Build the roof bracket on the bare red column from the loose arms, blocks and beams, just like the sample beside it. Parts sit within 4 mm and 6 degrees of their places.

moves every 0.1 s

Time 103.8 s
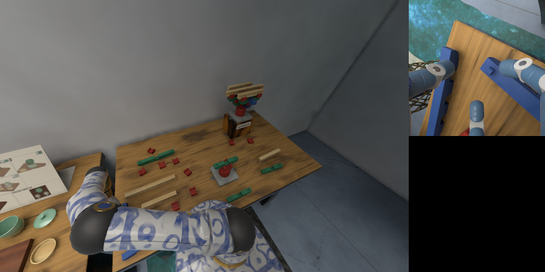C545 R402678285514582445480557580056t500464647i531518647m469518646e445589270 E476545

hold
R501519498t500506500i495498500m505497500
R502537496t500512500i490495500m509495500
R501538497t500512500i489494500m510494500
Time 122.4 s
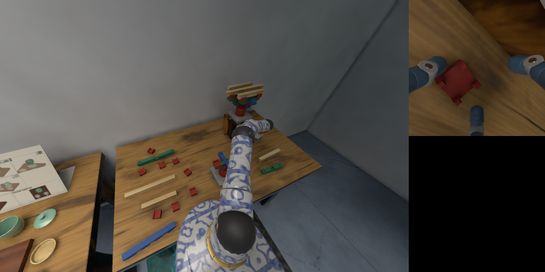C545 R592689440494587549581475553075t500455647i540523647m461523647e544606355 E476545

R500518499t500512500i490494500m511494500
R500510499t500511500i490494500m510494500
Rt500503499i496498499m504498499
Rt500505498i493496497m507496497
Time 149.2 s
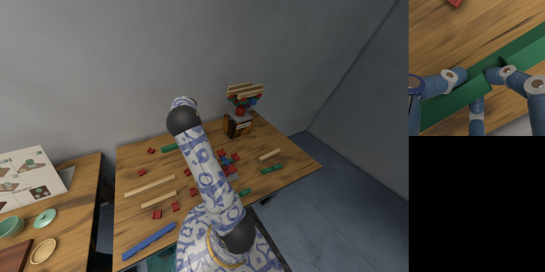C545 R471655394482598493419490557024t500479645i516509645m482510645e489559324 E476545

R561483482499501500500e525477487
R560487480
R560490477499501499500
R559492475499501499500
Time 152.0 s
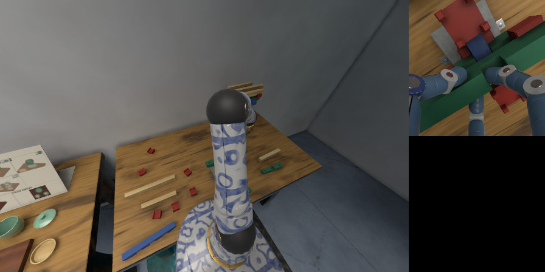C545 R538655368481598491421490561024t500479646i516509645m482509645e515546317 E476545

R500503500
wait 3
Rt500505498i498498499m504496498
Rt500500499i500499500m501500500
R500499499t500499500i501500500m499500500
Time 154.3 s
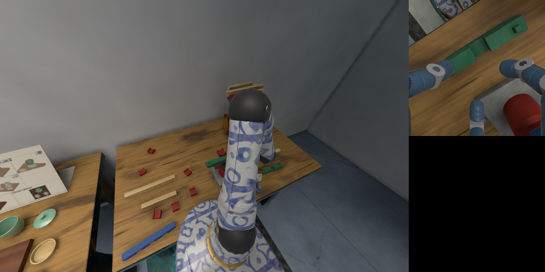C545 R556677335482598492421490560056t500464646i531518647m469518647e528547319 E476545

R505525490
R502513496
hold
hold
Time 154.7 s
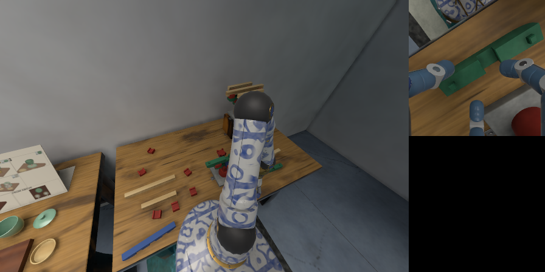C545 R557684332483598492421491560056t500464646i531518647m469518647e533550324 E476545

hold
R500500500
hold
R500507501t500505500i495497500m505497500
R500520502t500511500i490494500m510494500e508515517
R500526502t500512500i490494500m511494500
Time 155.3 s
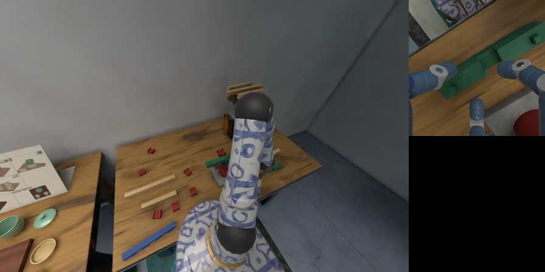C545 R557688333483598492421491560047t500469647i527516647m473515647e534553327 E476545

R500522501t500512500i489494500m511494500
R500514500t500502499i497498499m503498499
Rt500505498i492496497m507496497
R500501500t500507497i491495495m510494495
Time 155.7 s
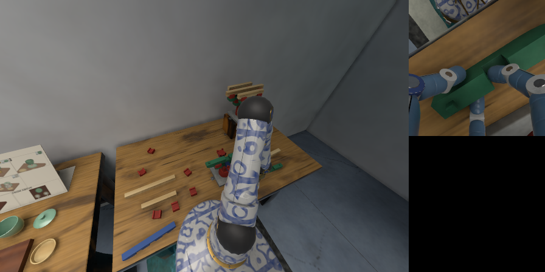C545 R557695333483598492421491560028t500478646i519511646m481511646e538558331 E476545

Rt500506498i493496497m507496497
Ri495497498
Rm506495498
Rm506495497
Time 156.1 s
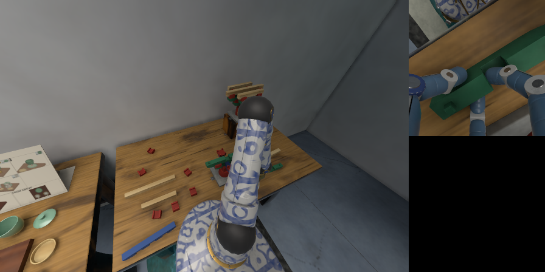C545 R557695333483598493421491560025t500479646i517510645m483511646e538558331 E476545

Rt500505498
Rt500506498m506494497
R500493500i495497498
R500481500i494497498
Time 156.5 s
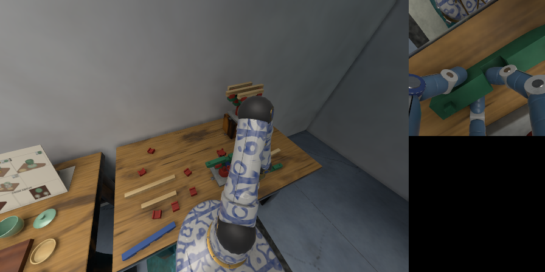C545 R557694333483598493421491560024t500479646i517510645m483511646e538557331 E476545

R500467500m507494497
R499453501t500507497i494496497m508494496
R498445502500501500500t500508497i493496497m509493496
R497441503
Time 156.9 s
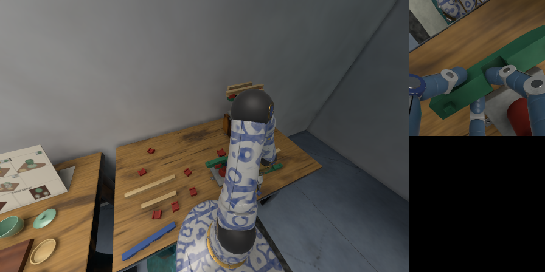C545 R557676333483598494421490561024t500479646i516509645m483510646e529545317 E476545

R496440506e483475450
R495440510m508493495e490480449
R490448519
R484458530
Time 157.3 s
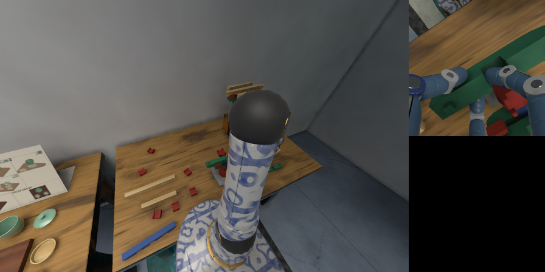C545 R554651338483598494421490561024t500479646i516509645m483510646e524536296 E476545

R479474538499501500500
R476492540
R481507532
R490516518
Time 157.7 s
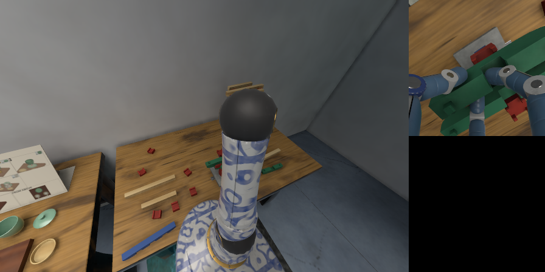C545 R545646352484598492422492562024t500479646i516509645m483510646e520538301 E476545

R496515506
R499508501
hold
hold
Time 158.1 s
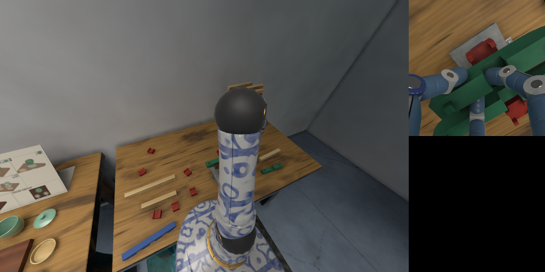C545 R544650354483598493422491562024t500479646i516509645m483510646e519539305 E476545

R500503500500499501500
R501506500499498501500i494495497m508492496
R501507501499498500500
R500505501
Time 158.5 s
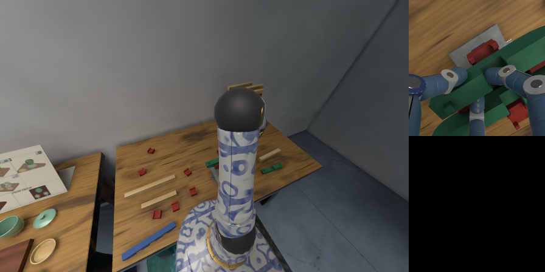C545 R545652354483598492421491560024t500479646i516509645m483510646e519540307 E476545

R500504500
R500504499
R500503500
hold
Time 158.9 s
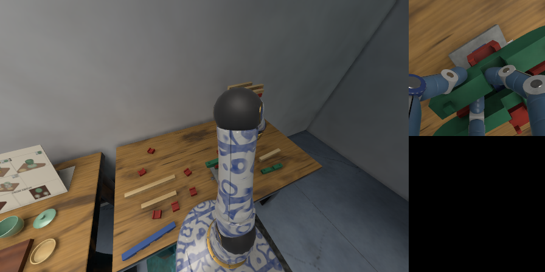C545 R544654354483598492420491560024t500479646i516509645m483510646e519541308 E476545

hold
hold
R500502500i495496498
R500504500
R500504500
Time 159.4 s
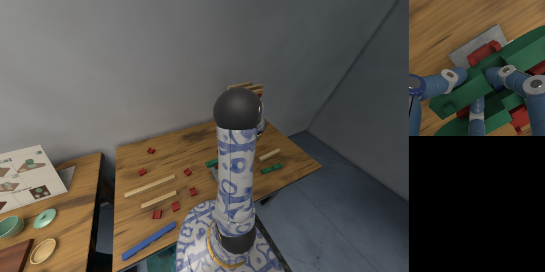C545 R544655354483598492420491560024t500479646i516509646m483510646e519541309 E476545

R500502499
R500501499
hold
hold
Rt500507497i496497498m506494497
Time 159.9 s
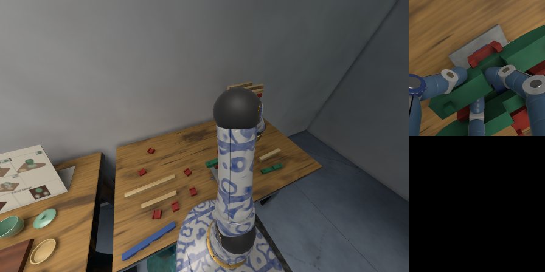C545 R544656354483598492420491560024t500479646i516509646m483510646e519541309 E476545

R500499501t500502499i499499499m502498499
Rt500499500i501500500m499500500
Rt500499500i501501500m499501500
R500499500t500498500i502501500m498501500
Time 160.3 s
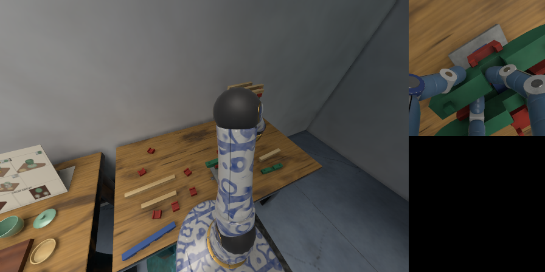C545 R544655354483598492420491560027t500478646i517509646m481511646e519541309 E476545

R500496500t500498500i502501500m498501500
R500485500t500494500i506504500m495502500
R502473500t500489500i511507500m490505500
R511463503t500489500i511507500m490506500
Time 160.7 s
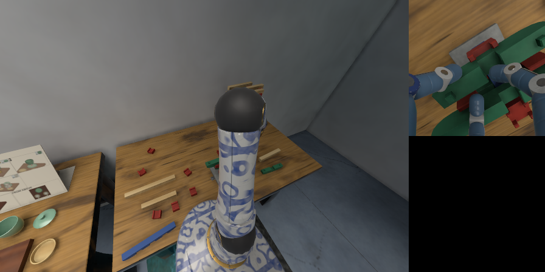C545 R545651354483598492420491560035t500473646i521512646m478512646e519539305 E476545

R524461507e505497494
R542478511499501500500i504502501
R555501515i502501501
R560518517500501500500
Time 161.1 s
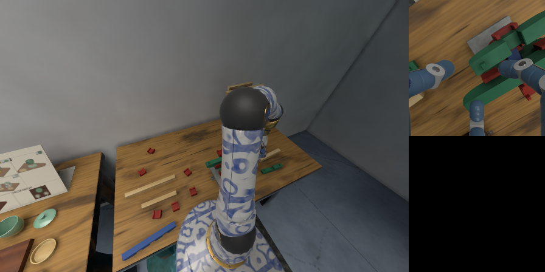C545 R560640359483598491421491561056t500464646i531518647m469518646e523542311 E476545

R560526516500502500500
R557532514
R555536514501502499500e533536539
R552539513e535538534
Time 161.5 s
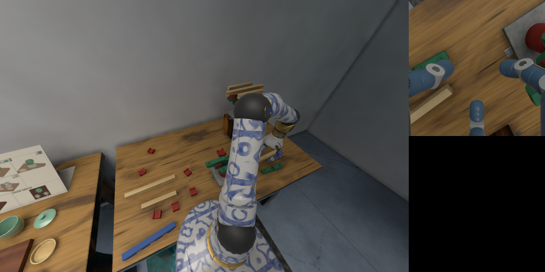C545 R584653365482598491422491562056t500464646i531518647m469518646e536556330 E476545

R551541513e538541528
R550542513501501499500e540543523
R549543513502502499500e541545518
R544541511502502499500
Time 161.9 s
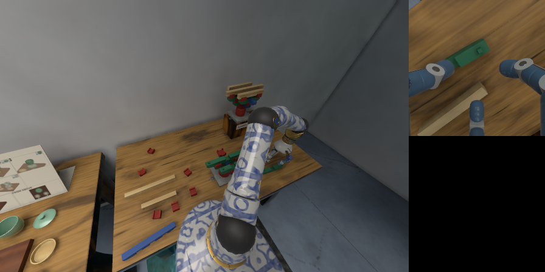C545 R605670371482598492423491564056t500464646i531518647m469518646e553574340 E476545

R538537509
R527531507
R516524505
R507514502
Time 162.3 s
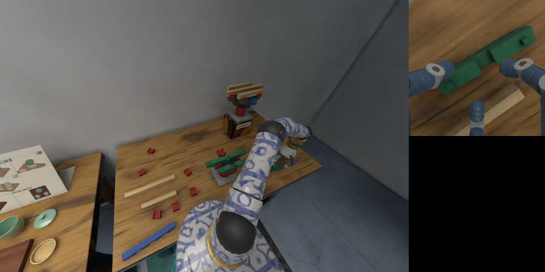C545 R616682374482598492424491564056t500464646i531518647m469518646e564589342 E476545

hold
R500501500
hold
R500502501500501500500t500502501i497498500m502499501
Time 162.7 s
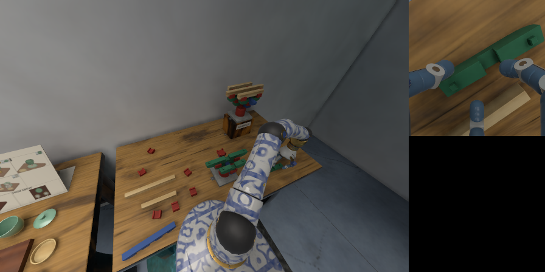C545 R618684374482598493424491564056t500464646i531518647m469518646e565590342 E476545

R500513502t500507501i492496500m506496501
R499524503500501500500t500512500i489494500m510494500
R499525502t500513500i489494500m511494500
R500519501t500507500i495497500m506497500
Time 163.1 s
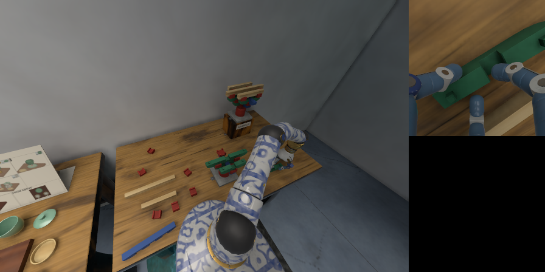C545 R617692375482598493425491565034t500475647i521513647m478513647e566595343 E476545

R500510500t500504499i494496498m506497498
Rt500508497i490494496m510494496
Rt500507497i491495496
Ri494497498m507495498
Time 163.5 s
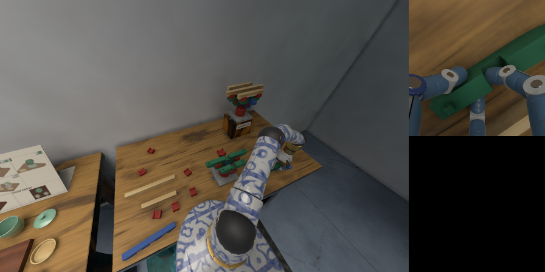C545 R618695376482598493425491565024t500479646i516509646m483511646e567596343 E476545

Rm506495497
Rt500506498i495497498
hold
hold
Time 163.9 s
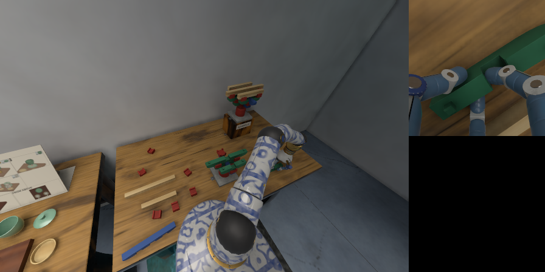C545 R617695376482598494425491565024t500479646i516509646m483511646e566596343 E476545

R500485500t500507497i494496497m507494496
R498470502e492484499
R490458511i493496497m507493496e486480501
R481452523t500508497i493496496m508493496e481480502
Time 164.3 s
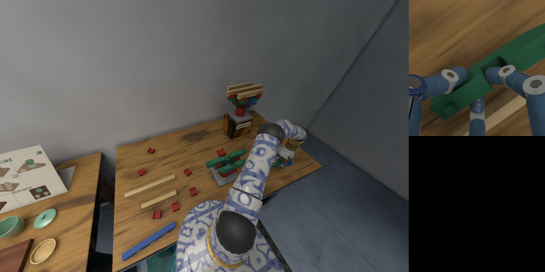C545 R617687376482598494425491565024t500479646i516509646m483511646e563590343 E476545

R473452532i492495496m508492496
R467456537500499500500
R463459539
R459463536500499501500i493496497
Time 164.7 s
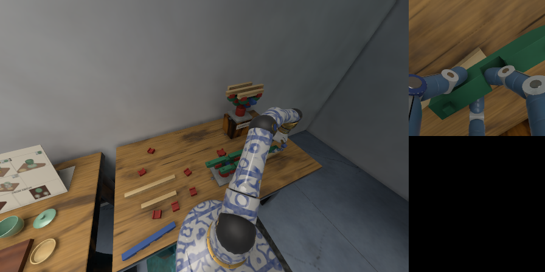C545 R605667390483598494424491565023t500479646i515509645m482510646e554583344 E476545

R453466528500499501500
R446469519
R441474506500499501500e458471494
R438479495500498501500e453466488
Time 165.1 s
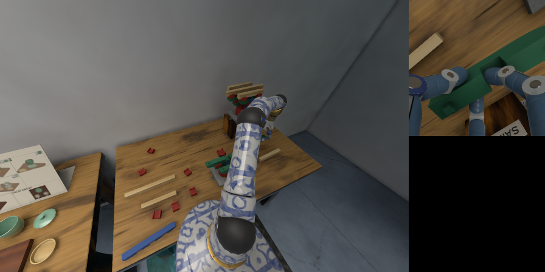C545 R580652400483598494423491564023t500479646i515509645m482510646e540573344 E476545

R438485485e454464481
R438489478e457465475
R438492474499499501500
R440494473
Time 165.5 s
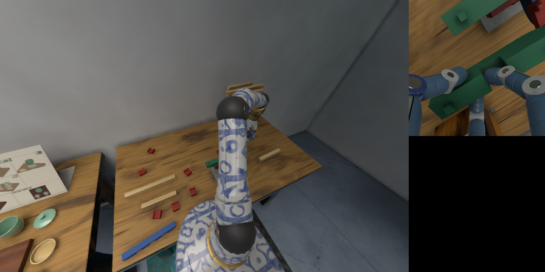C545 R554647392482598494422490562023t500479646i515509646m482510646e521558333 E476545

R445497474499499500500t500509496i494495497m509492495
R452500477499499500500
R466507484
R483513492
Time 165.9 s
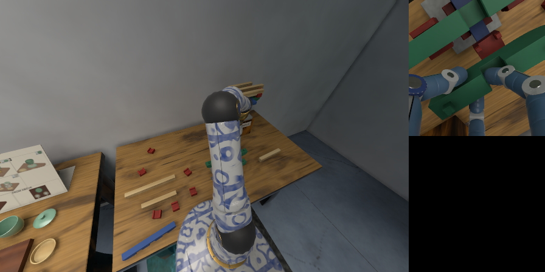C545 R534647383483598493422491562023t500480646i515509646m482510646e512549322 E476545

R495510498e495503503
hold
hold
hold
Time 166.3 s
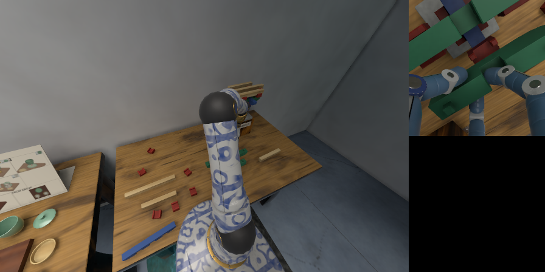C545 R533650382483598493422491562023t500480646i515509646m482510646e511550323 E476545

R499503499500499500500
R497506498501498500500i495496497m509491495
R497506499
R499505500
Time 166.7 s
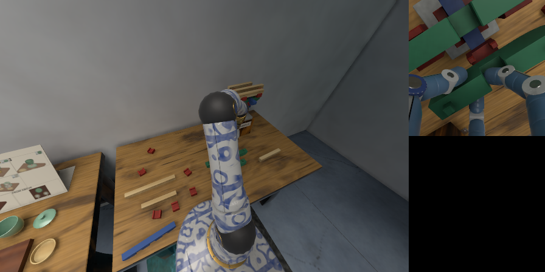C545 R532652381483598493421490560023t500479646i515509645m482510646e511550323 E476545

R500505500
R500504500
R500502500
hold
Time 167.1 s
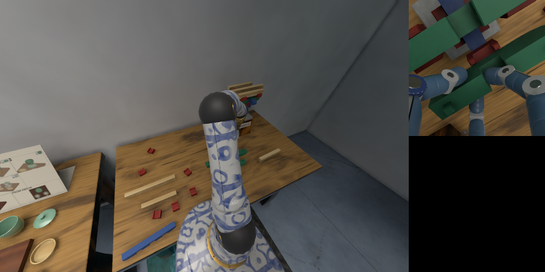C545 R532654382483598493421490560023t500479646i515509645m482510646e510551323 E476545

hold
R500502499
R500504499
R500504500i496496498
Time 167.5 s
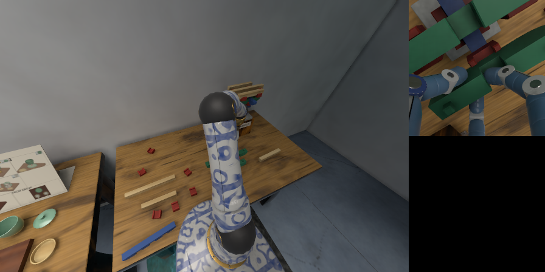C545 R532655381483598493421490560023t500479646i515509645m482510646e510551324 E476545

R500503501
hold
hold
hold
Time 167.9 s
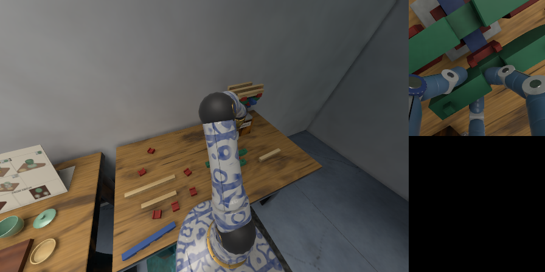C545 R532655381483598493421490560023t500479646i516509646m482510646e510552324 E476545

Rt500504498i498498499m505495497
R501499500t500501500i499500500m501500500
Rt500499500i501501500m499500500
R500499500t500499500i502501500m498501500
Rt500498500i502501500
R500496500t500498500i503501500m498501500
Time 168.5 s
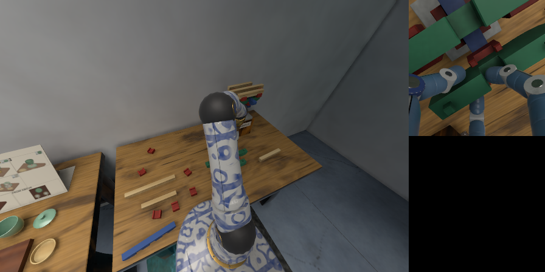C545 R532655382483598493421490560027t500477647i517510646m481511646e510551324 E476545

R500484500t500492500i509505500m493504500
R499472498t500488500i513508500m489506500
R491463489499497499500i511507501m490506500
R480461478499494498500
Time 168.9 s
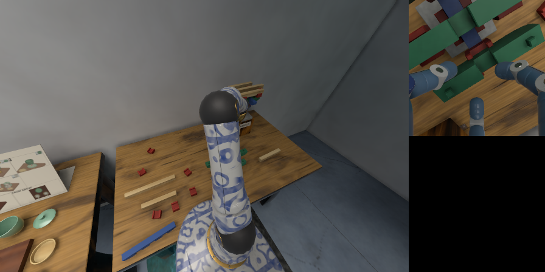C545 R530645380483598493420491559051t500466647i529516646m471516646e511547318 E476545

R468475465498490496500t500498500
R460493455497486494500e495480455
R455505450497483493500e498483456
R455509449498482492500
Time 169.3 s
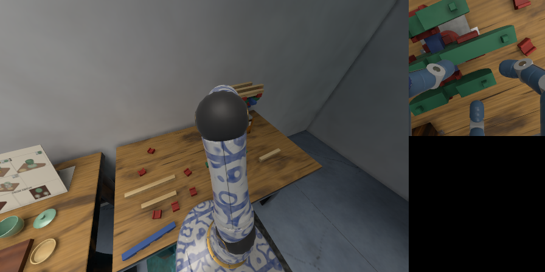C545 R518639365491599489411497546056t500464647i531518647m469518646e510538299 E476545

R456513450498482492500
R456516451499482492500
R456519451500481491500
R457520451500480491500
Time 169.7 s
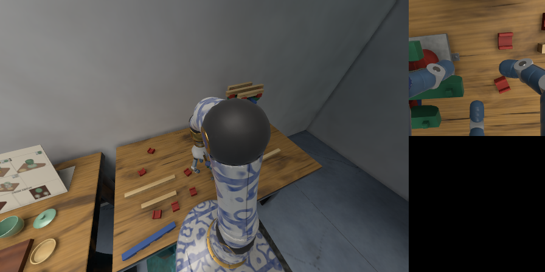C545 R500645344507599489403509522057t500464647i531518647m469518646e513535287 E476545

R457523452500480492500
R458525453501481492500
R459526453502481493500
R459527453502481493500
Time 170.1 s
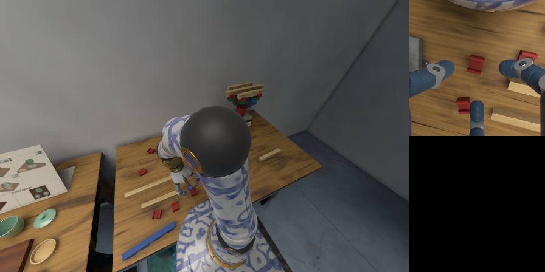C545 R483655324523597495403522494057t500464647i531518647m469518646e504536283 E476545

R460528453503482493500e457512485
R459528453503482494500e454516479
R459528453504483495500
R460529455504483495500
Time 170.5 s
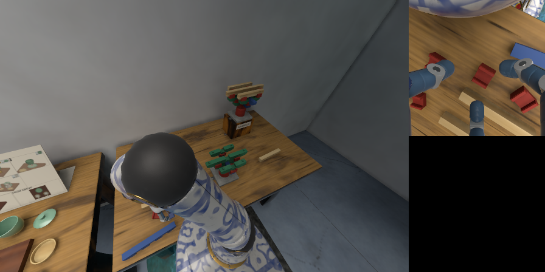C545 R464668301533594510412535467057t500464647i531518647m469518646e485543275 E476545

R463529458503485495500
R468527462503487496500
R477524473502491498500
R486519484
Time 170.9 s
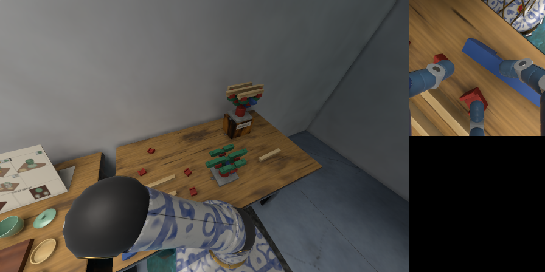C545 R451679286537590522422543454057t500464647i531518647m469518646e470553265 E476545

R494511494500499501500
R498504499
hold
hold
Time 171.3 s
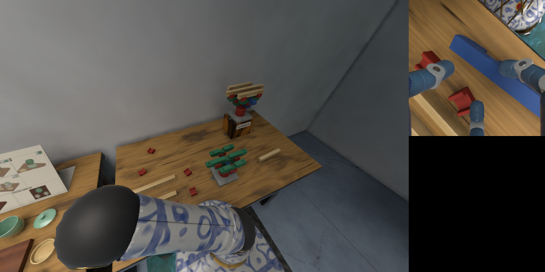C545 R449682284536591522423542453057t500464647i531518647m469518646e468556264 E476545

hold
R501510497t500503500i497498500m502499500
R501520495t500509500i492496500m507496500
R500525496t500512500i489494500m510494500
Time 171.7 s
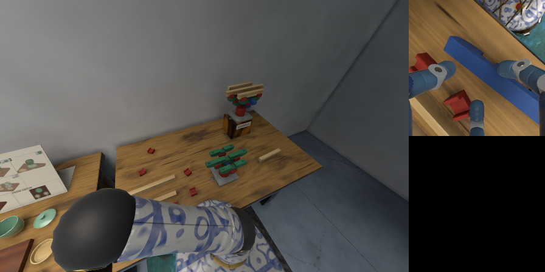C545 R449685284536591522423542453053t500466647i530517647m469518646e465558263 E476545

R500523498t500512500i489494500m510494500
R500515500i493496500m510494500
Rt500505500i495497500m504498500
Rt500504500i499499500m504498500
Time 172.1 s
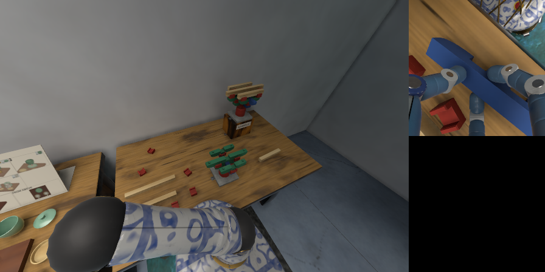C545 R449693283536590522423543453028t500478647i519511647m481511647e461563262 E476545

Rt500503499i496498498m503498499
Rt500506497i492495496m507496497
Rt500509496i488493494m511494495
Ri488494494m511494494
hold
R500498500m510495495
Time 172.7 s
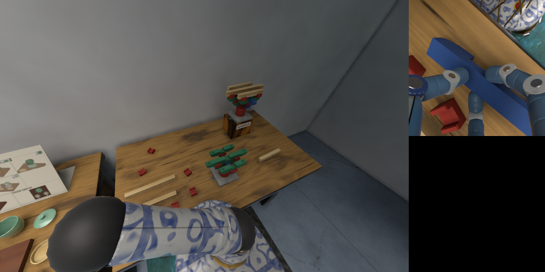C545 R449693283537590522423543453023t500482646i518509646m483508646e461563262 E476545

R500486500
R501472503499501500500
R507459515500507500500e526473511
R512452529500513500500e531470518
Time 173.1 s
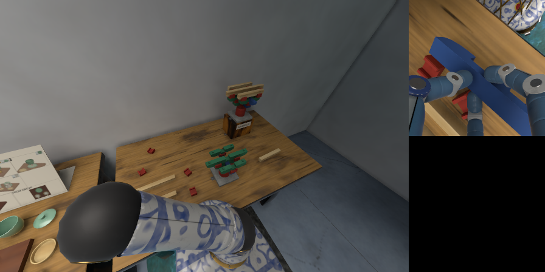C545 R451680287537591520419542458019t500486644i518508646m482507646e468555265 E476545

R516452540500518500500e531473524
R519456548500522499500e528479526
R521459551500524499500
R521461552500524499500
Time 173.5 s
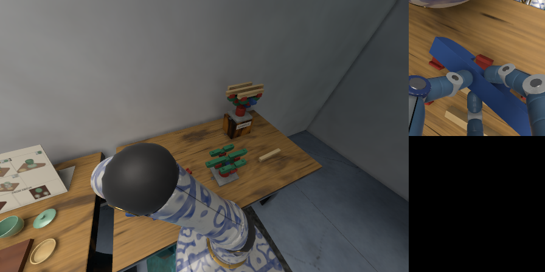C545 R459661307541591506410542485019t500486644i517508646m482507646e481545275 E476545

R523461553500525499500
R524463552500525499500
R528464551501526499500
R532466550501526499500
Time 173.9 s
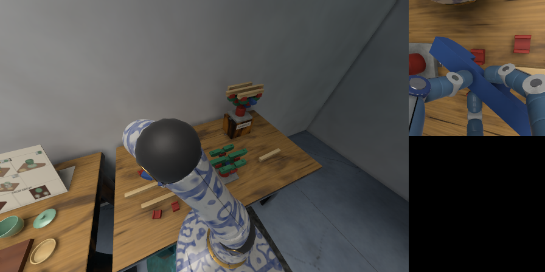C545 R469645328541591490411542519019t500486644i517508646m482507646e489542284 E476545

R539470546501526499500
R545474543500526499500
R552480538500526499500e509500518
R558486532500526499500e509501517
